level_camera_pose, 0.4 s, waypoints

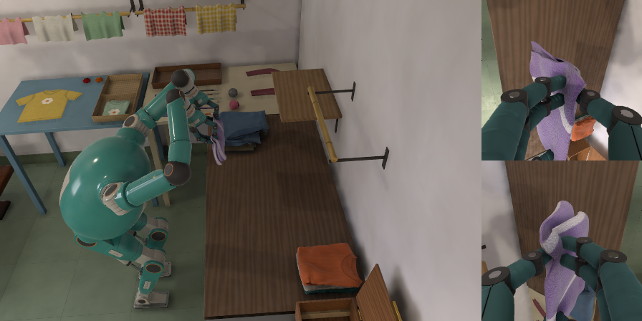R -169 1027 1283, 50 87 1, -86 50 -8, 6, tips 0 -18 144, 12 6 147, -12 4 146. L -170 1025 1415, 48 88 0, 87 -48 7, 3, tips 0 18 146, 12 -2 147, -12 -2 146. Base. Camera 2170, -3 67 74, 100 5 0
R458757571550587501414550492006t500500500i500500500m500500500 L458756604548588500587452507003t500500500i500500500m500500500 B500500500

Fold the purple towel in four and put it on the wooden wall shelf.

R457761571550587501414550492000t500516494i500487493m500490495 L457760604548588500587452507000t500481492i500514493m500512494
